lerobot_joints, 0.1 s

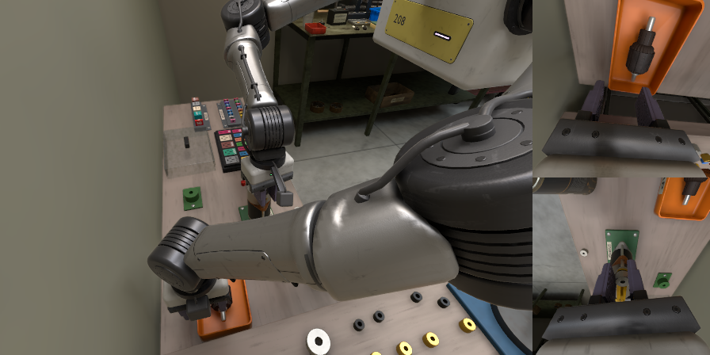R joints 72 2 -103 87 72 -77 -13, 426 96 169, 0 0 -100, 98 21 0, 21. L joints 78 31 -120 68 -86 53 -54, 589 264 101, 0 0 -100, -100 4 0, 50. Torso joints 525. Base. Camera 542 468 591, -21 -69 -69, -96 27 3
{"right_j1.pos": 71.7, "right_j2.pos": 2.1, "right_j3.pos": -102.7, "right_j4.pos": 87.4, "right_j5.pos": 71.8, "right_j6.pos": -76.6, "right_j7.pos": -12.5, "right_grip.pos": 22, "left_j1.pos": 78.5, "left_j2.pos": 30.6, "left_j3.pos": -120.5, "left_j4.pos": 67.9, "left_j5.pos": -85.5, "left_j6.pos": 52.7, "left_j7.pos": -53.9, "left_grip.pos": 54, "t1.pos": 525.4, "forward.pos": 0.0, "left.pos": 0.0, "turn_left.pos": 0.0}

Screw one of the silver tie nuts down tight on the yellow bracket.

{"right_j1.pos": 69.7, "right_j2.pos": 2.4, "right_j3.pos": -100.2, "right_j4.pos": 86.2, "right_j5.pos": 69.9, "right_j6.pos": -78.3, "right_j7.pos": 14.8, "right_grip.pos": 0, "left_j1.pos": 78.4, "left_j2.pos": 30.6, "left_j3.pos": -120.5, "left_j4.pos": 67.8, "left_j5.pos": -85.5, "left_j6.pos": 52.7, "left_j7.pos": -53.9, "left_grip.pos": 54, "t1.pos": 526.0, "forward.pos": 0.0, "left.pos": 0.0, "turn_left.pos": 0.0}
